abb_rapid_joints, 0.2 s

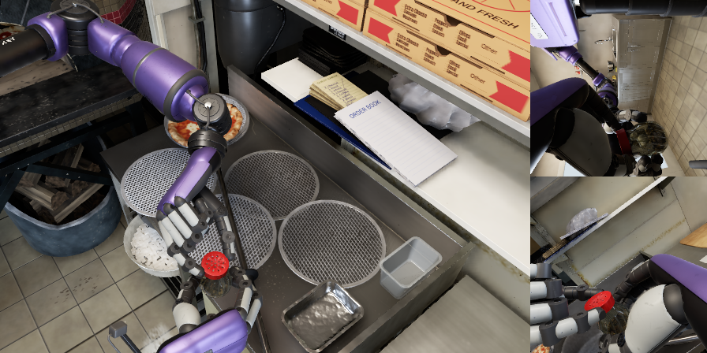R joints 46 13 -69 95 -148 26 -87, 678 301 1189, -19 92 -34, 98 20 0, 65, tips 27 34 218, 41 124 220, 11 125 219, -18 76 98, -39 73 89. L joints 77 72 -89 104 -28 56 30, 667 319 1247, 54 -63 -57, 71 70 -10, 32, tips 24 -41 218, 25 -119 219, 11 -79 110, -17 -75 98, -39 -73 89. Torso joints 720. Camera 853 -234 2106, -8 69 -72, 99 12 0
T_ROB_R: MoveAbsJ [46.1,12.9,-69.0,94.7,-148.4,26.2,-87.0], vmax, fine, tool0;
T_ROB_R: g_MoveTo 64.7;
T_ROB_R: Set_thumb [26.7,33.6,217.7];
T_ROB_R: Set_index [41.4,123.8,219.8];
T_ROB_R: Set_middle [11.1,125.1,219.4];
T_ROB_R: Set_ring [-17.7,75.6,98.0];
T_ROB_R: Set_little [-38.7,73.1,88.9];
T_ROB_L: MoveAbsJ [76.9,72.0,-88.7,104.4,-28.1,55.6,30.2], vmax, fine, tool0;
T_ROB_L: g_MoveTo 31.6;
T_ROB_L: Set_thumb [24.4,-41.1,217.7];
T_ROB_L: Set_index [25.5,-119.2,219.4];
T_ROB_L: Set_middle [11.2,-78.7,109.6];
T_ROB_L: Set_ring [-17.3,-75.0,97.9];
T_ROB_L: Set_little [-38.9,-73.4,88.8];
Set_torso [719.9];

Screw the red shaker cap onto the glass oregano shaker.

T_ROB_R: MoveAbsJ [46.1,13.1,-69.0,94.8,-148.1,25.9,-87.0], vmax, fine, tool0;
T_ROB_R: g_MoveTo 49.8;
T_ROB_R: Set_thumb [29.1,59.6,212.8];
T_ROB_R: Set_index [40.4,111.0,216.5];
T_ROB_R: Set_middle [10.1,112.2,215.6];
T_ROB_R: Set_ring [-18.1,76.1,97.7];
T_ROB_R: Set_little [-37.7,72.5,89.3];
T_ROB_L: MoveAbsJ [75.9,71.9,-88.3,103.9,-26.4,55.9,29.1], vmax, fine, tool0;
T_ROB_L: g_MoveTo 16.1;
T_ROB_L: Set_thumb [26.9,-68.0,211.8];
T_ROB_L: Set_index [29.3,-93.5,212.7];
T_ROB_L: Set_middle [11.2,-78.1,110.1];
T_ROB_L: Set_ring [-17.5,-75.3,97.5];
T_ROB_L: Set_little [-37.6,-72.6,89.0];
